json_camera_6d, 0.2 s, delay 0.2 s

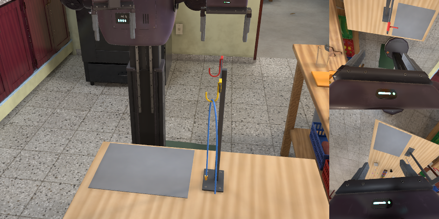R -144 -215 1056, 3 95 32, 97 -10 22, 91. L 173 -213 1066, 1 86 51, -100 -4 9, 110. Camera 782, -1 -86 -51
{"right": {"position": [-0.144, -0.215, 1.056], "rotation": [-0.241, -0.308, 0.920, 0.970, -0.102, 0.220], "gripper": 0.091}, "left": {"position": [0.173, -0.213, 1.066], "rotation": [-0.095, 0.508, -0.856, -0.995, -0.039, 0.087], "gripper": 0.110}}

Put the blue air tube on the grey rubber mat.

{"right": {"position": [-0.116, -0.190, 1.032], "rotation": [-0.464, -0.127, 0.876, 0.882, -0.156, 0.445], "gripper": 0.083}, "left": {"position": [0.173, -0.213, 1.066], "rotation": [-0.095, 0.507, -0.857, -0.995, -0.038, 0.088], "gripper": 0.110}}
